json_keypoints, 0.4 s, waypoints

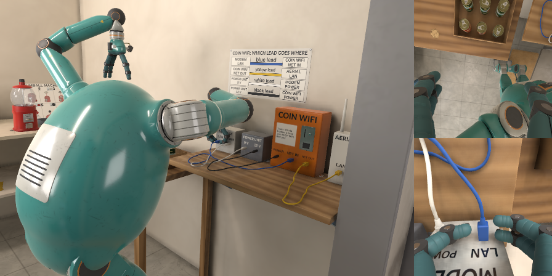R 624 34 864, 15 0 -99, 9 100 2, 30, tips 0 -25 129, 12 22 130, -12 24 130. L 276 333 1167, 0 0 -100, 0 -100 0, 126, tips 0 75 145, 12 -74 147, -12 -74 147. Base. Camera -534 -771 1209, 78 59 -22, 61 -79 4
{"right": {"points": [605.6, 33.6, 982.6, 621.9, 8.9, 863.6, 626.4, 58.9, 864.5], "thumb": [0.0, -24.6, 129.4], "index": [11.5, 21.7, 130.0], "middle": [-11.5, 23.6, 130.4]}, "left": {"points": [275.9, 333.1, 1286.8, 275.9, 260.0, 1166.9, 275.9, 406.1, 1166.8], "thumb": [0.0, 75.1, 145.4], "index": [11.5, -74.1, 146.5], "middle": [-11.5, -74.1, 146.5]}, "base": [0.0, 0.0, 0.000]}

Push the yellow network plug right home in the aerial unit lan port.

{"right": {"points": [594.5, 31.0, 1003.0, 608.3, -2.6, 883.6, 614.4, 65.4, 884.7], "thumb": [0.0, -34.0, 130.9], "index": [11.5, 31.5, 130.4], "middle": [-11.5, 32.4, 130.3]}, "left": {"points": [275.8, 333.1, 1286.6, 275.8, 260.0, 1166.6, 275.8, 406.1, 1166.6]}, "base": [-0.4, 0.1, 0.000]}
